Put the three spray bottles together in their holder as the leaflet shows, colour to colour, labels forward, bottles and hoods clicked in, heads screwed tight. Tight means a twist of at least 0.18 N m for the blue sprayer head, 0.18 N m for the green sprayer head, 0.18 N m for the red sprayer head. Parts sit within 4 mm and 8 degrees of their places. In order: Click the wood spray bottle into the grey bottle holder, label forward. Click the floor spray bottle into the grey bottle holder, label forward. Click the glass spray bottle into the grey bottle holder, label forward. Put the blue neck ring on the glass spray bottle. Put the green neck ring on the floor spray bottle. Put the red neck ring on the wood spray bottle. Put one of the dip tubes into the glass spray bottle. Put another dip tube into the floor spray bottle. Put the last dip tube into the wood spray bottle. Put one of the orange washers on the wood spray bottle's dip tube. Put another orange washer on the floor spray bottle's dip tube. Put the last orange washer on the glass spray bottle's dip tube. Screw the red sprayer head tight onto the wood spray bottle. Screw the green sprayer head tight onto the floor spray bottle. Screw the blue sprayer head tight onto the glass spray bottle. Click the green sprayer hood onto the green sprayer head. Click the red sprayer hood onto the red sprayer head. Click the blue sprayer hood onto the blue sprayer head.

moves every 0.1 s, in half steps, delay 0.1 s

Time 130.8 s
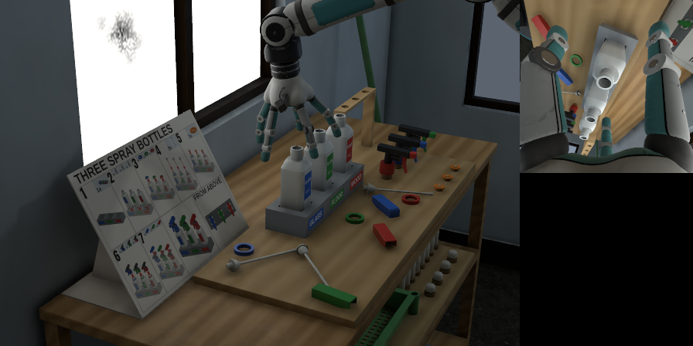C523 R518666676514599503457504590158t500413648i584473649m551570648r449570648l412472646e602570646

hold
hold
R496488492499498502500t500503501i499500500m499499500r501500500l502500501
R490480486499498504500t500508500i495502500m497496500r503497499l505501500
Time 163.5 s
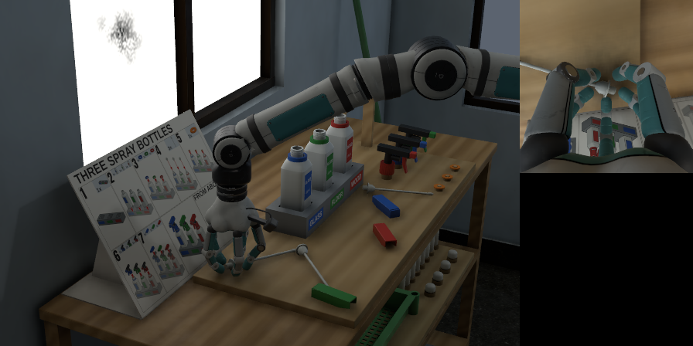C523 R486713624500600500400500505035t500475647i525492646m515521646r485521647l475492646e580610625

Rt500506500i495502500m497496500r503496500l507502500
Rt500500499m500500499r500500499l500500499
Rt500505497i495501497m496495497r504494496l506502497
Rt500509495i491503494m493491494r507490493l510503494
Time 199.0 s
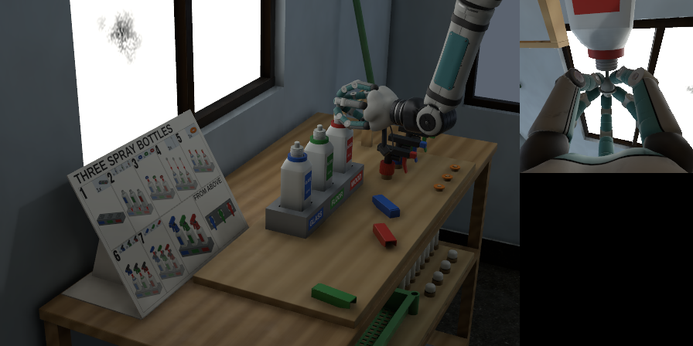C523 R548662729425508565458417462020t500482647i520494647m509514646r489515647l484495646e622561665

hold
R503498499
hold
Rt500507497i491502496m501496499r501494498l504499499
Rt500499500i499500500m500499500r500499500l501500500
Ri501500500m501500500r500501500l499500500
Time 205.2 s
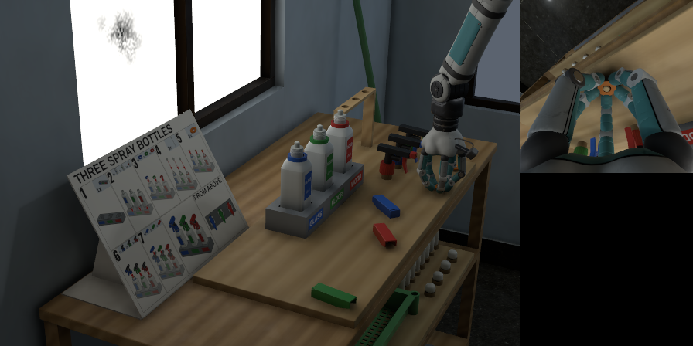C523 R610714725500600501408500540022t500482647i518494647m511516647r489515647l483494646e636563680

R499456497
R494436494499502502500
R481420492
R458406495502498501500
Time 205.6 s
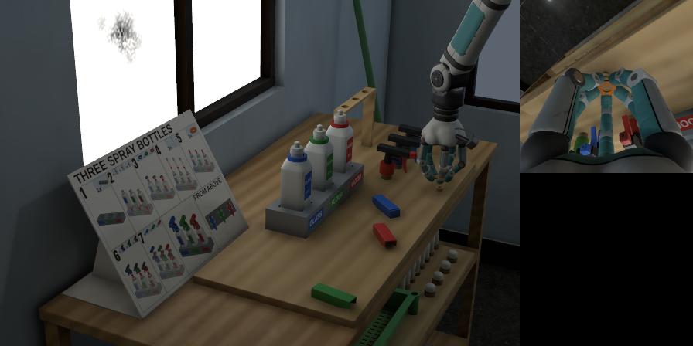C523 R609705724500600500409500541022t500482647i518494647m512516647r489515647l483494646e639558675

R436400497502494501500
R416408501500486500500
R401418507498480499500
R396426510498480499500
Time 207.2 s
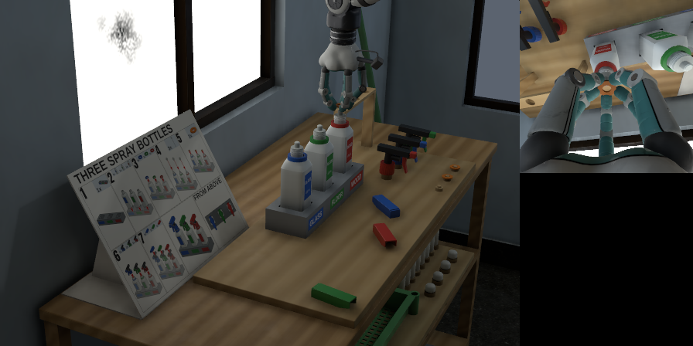C523 R547663729500600500400500508022t500482647i518494647m512516647r489515647l483494646e620564667

R504510501
R506518500499500502500
R506520500
R504516499
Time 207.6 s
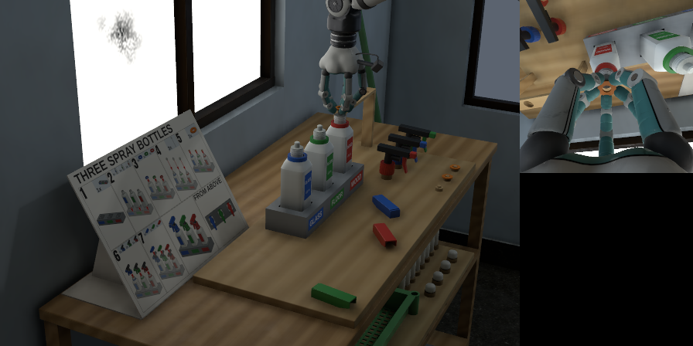C523 R547665729500600500400500508022t500482647i518495647m512516647r489515647l483494646e619564668

R502508501
hold
hold
Rt500505498i494502497m497494497r503494497l504502498
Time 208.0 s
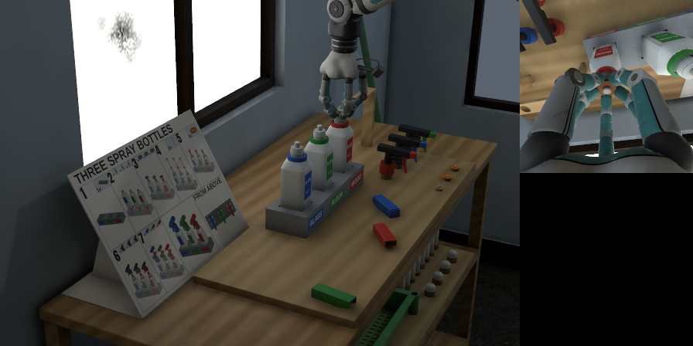C523 R547668729500600500400500508023t500481647i518494647m512516647r489515647l483494646e619565668

Rt500502499i498501499m499498499r501498499l501501499
Rt500499500i501500500m500501500r500501500l499500500
hold
Rt500499500i501500500m501500500r500501500l499500500
Rm501500500r499500500
Rt500497500i503499500m502502500r498502500l497499500
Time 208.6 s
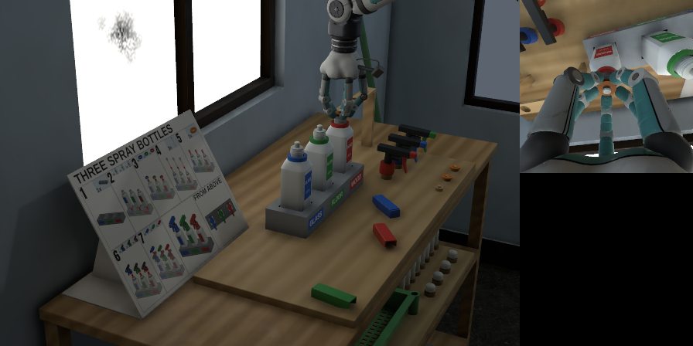C523 R547668729500600500400500508026t500480647i520494647m513518647r488517647l481494647e619565668

Rt500495500i505498500m503504500r497504500l495498500
Rt500496499i504498499m502503499r498504499l496499500
Rm501501499
Rr499501500
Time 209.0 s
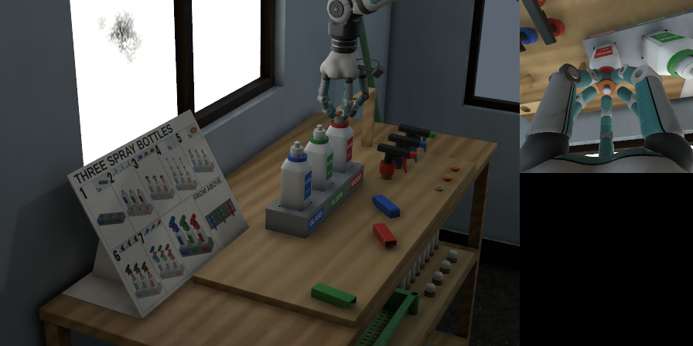C523 R547668729500600500400500508034t500475647i524493646m515520647r486520647l477492646e619565668

Rl499500500
R503494499t500498500i502499500m501502500r498501500l497499500
R503476499t500495500i504499500m503504500r497504500l495498500
R506456500500502500500
R529456501500504500500
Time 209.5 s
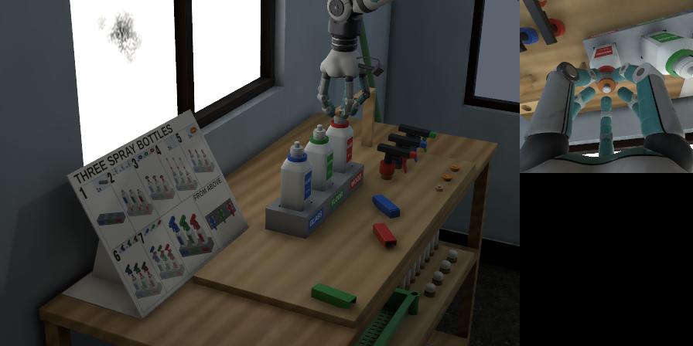C523 R547666729500600500400500508038t500473647i526492646m516522646r484521647l475492646e620564668

R558472503498508499500
R586502506498514499500
R606532510500518500500
R611550513500522500500
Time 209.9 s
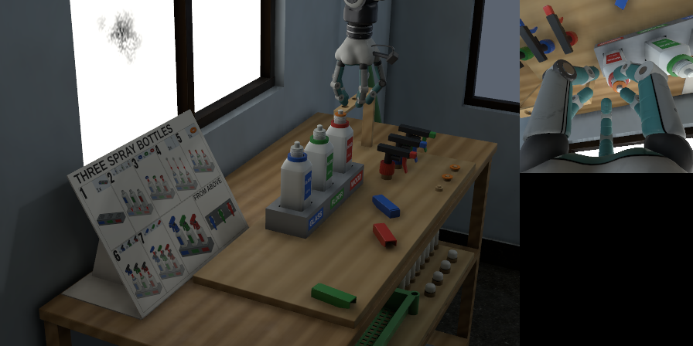C523 R559660730500600500401500515044t500470646i528491646m518524646r482524647l472491647e627558665

R609558513500524500500
R607560514500526500500
R607560514501526498500
R607560514501526498500
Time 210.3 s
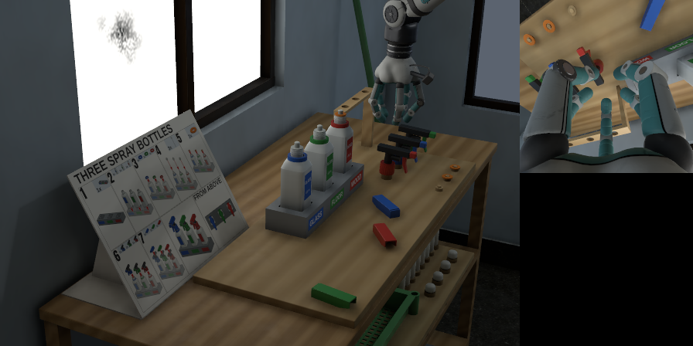C523 R583673733499600500405499532044t500470646i528491646m518524646r482524647l472491647e636554666

R605562512500528500500
R603566513502528501500
R598570516502526501500
R576578517
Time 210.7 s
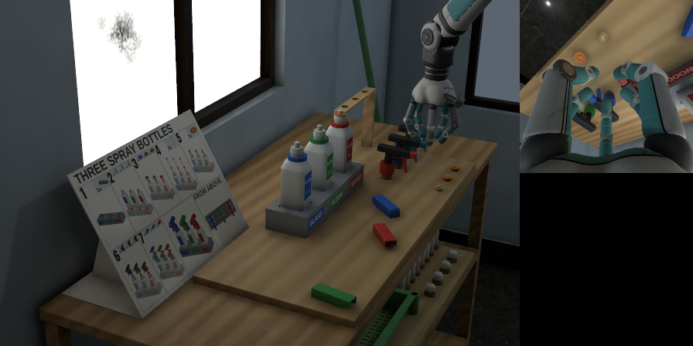C523 R606688736499600500414499551044t500470646i528491646m518524646r482524647l472491647e642554672

R553582518501500498500
R525570514501492496500
R503550509501488498500
R497524503501490498500
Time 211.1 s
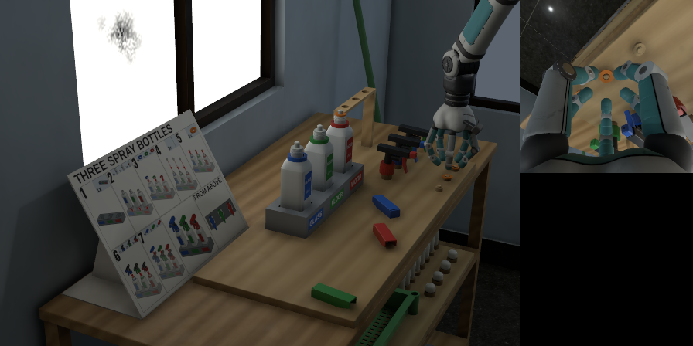C523 R618705740500600500416500554044t500470646i528491646m518524646r482524647l472491647e643562682

R501506498
hold
hold
R500498500
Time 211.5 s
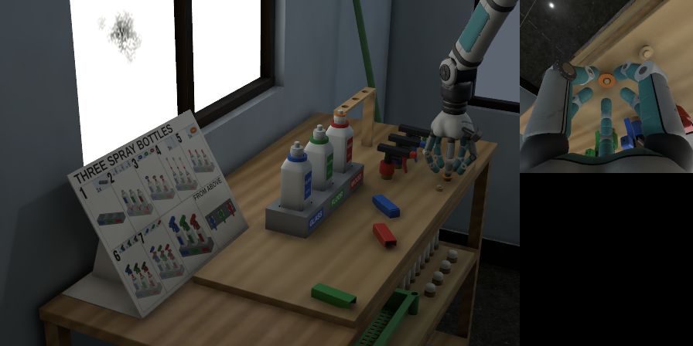C523 R618708740500600500414500551044t500470646i528491646m518524646r482524647l472491647e642564684

hold
R501504498
R501514498499500502500
R501520498
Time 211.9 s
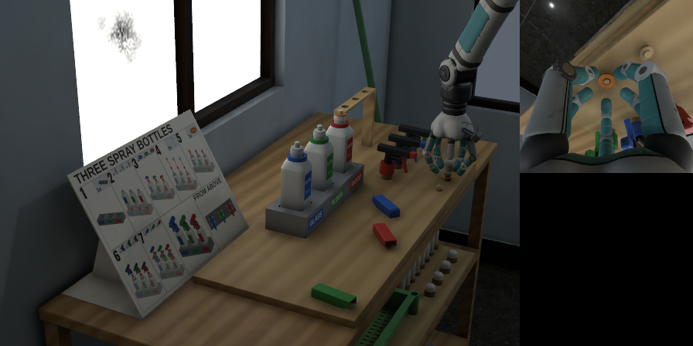C523 R618709740500600500414500551044t500470646i528491646m518524646r482524647l472491647e642564685

R500520500
R501516498
hold
hold
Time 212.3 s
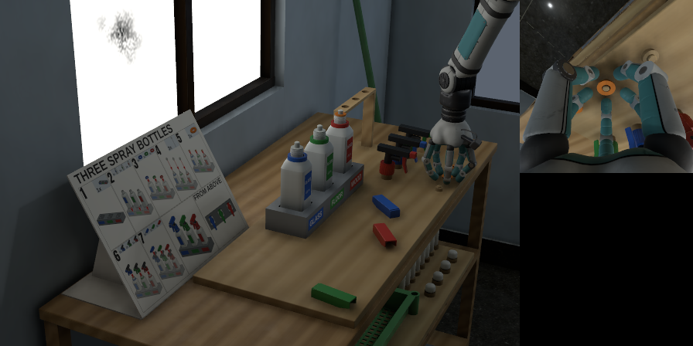C523 R618714740500600500414500551044t500470646i528491646m518524646r482524647l472491647e641567687

Rt500502500i499500500m499499500r501498500l501501500
Rt500505500i496501500m497496500r503496500l505502500
Rt500508500i493502500m495494500r505493500l508503500
Rt500510500i490503500m494492500r506491500l510503500
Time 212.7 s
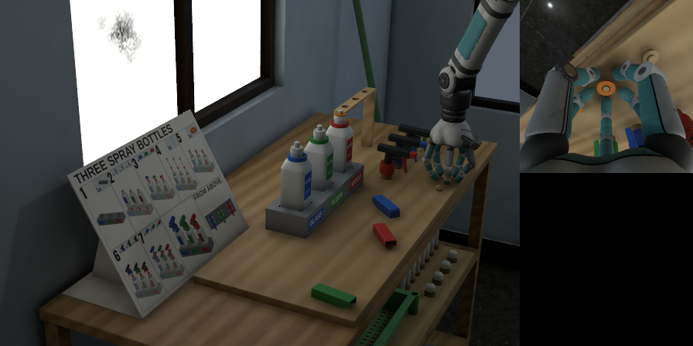C523 R618714740500600500414500551038t500473647i526492646m516522646r484522647l474492647e641567687

Rt500510500i489503500m493491500r507491500l510503500
Rt500503499i496501499m497496499r503496498l505502498
Rt500505497i494502496m496494496r505493495l507502496
hold
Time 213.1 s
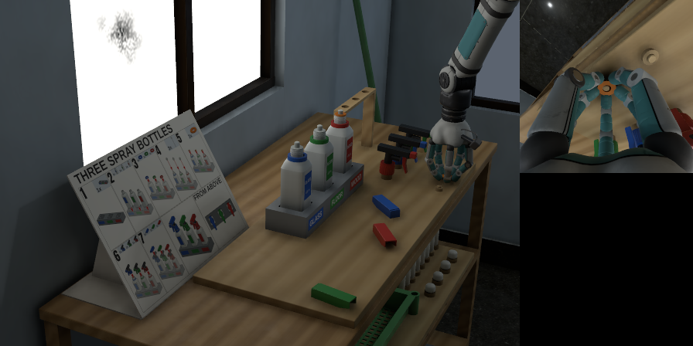C523 R618713740500600500414500551023t500480647i519494646m512516647r488516647l483494646e641567687

Ri495502497r504494496l505502497
hold
Rr503495497
hold
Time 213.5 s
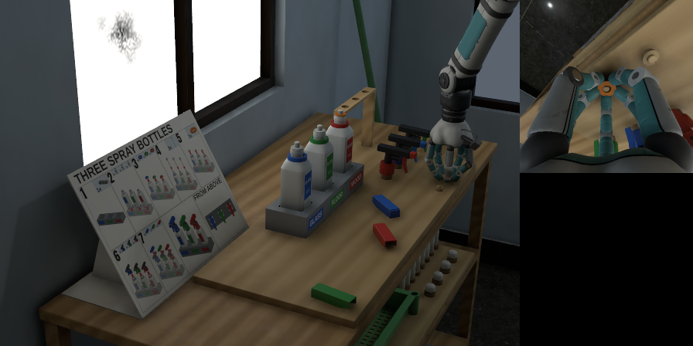C523 R618714740500600500414500551023t500481646i518494646m511516646r489515646l483494646e641567687

hold
R501478498
R499458496500498500500
R489442480500492500500
R475432465500484500500
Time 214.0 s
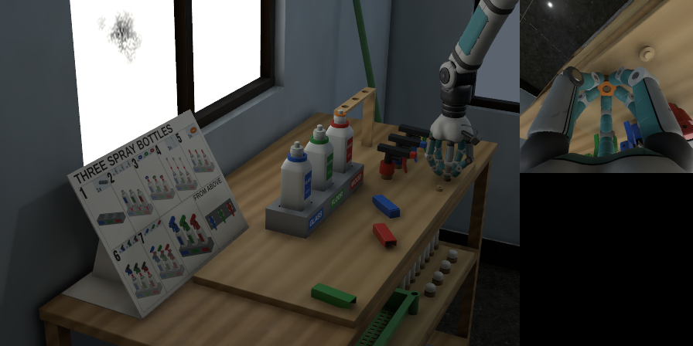C523 R617709740500600500414500550023t500481646i518494646m511516646r489516646l483494646e642564685

R454422452500478500500
R435420446500476500500
R417426449500474500500
R408434453500474500500
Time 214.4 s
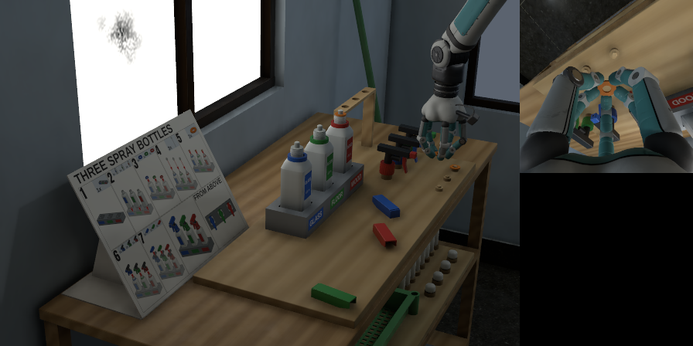C523 R607693731500600501407500537023t500481646i518494646m511516646r489516646l483494646e642555671

R402440457498476499500
R400442458497478501500
R397444460499478502500t500505497m498495497l504501498
R397444460499478502500
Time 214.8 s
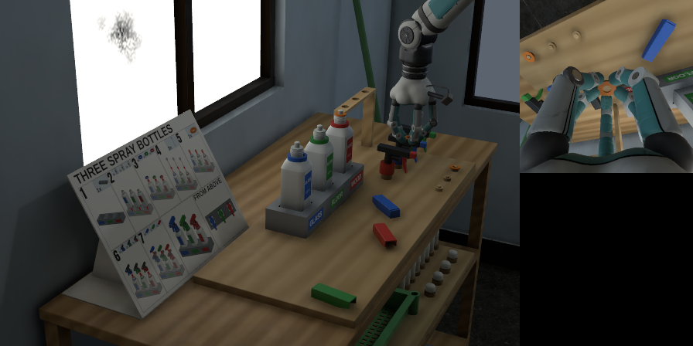C523 R586679721500600500402500519023t500481646i518494646m511516646r489516646l483494646e637551662

R397444460497478501500
R397446460498480499500
R397448460500482500500
R397452460499482502500
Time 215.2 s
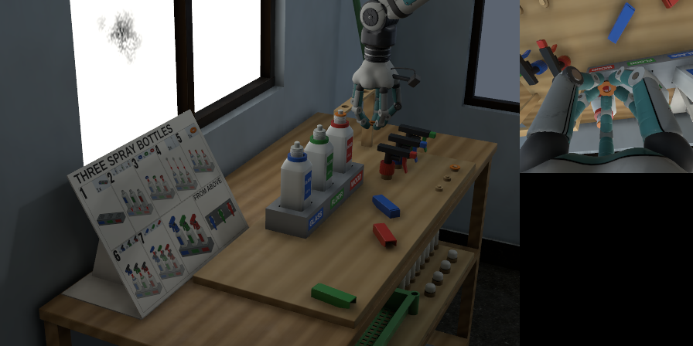C523 R562667712500600500400500502023t500481646i518494646m512516646r489516646l483494646e630552657

R396464464499484502500
R401482467499488502500
R427506477
R459522489499498502500
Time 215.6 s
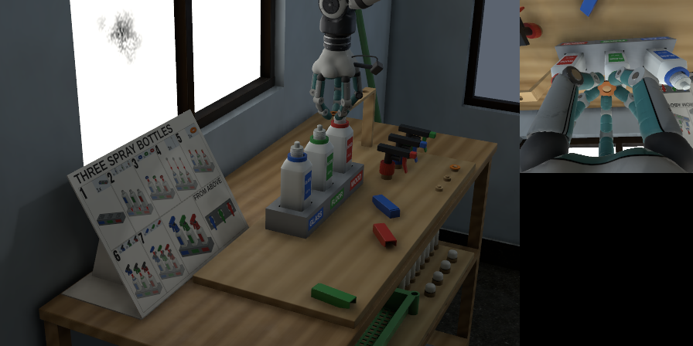C523 R539660704500600500400500490023t500481646i518494646m512516646r489516646l483494646e619558655

R484516497
R498504499
hold
hold
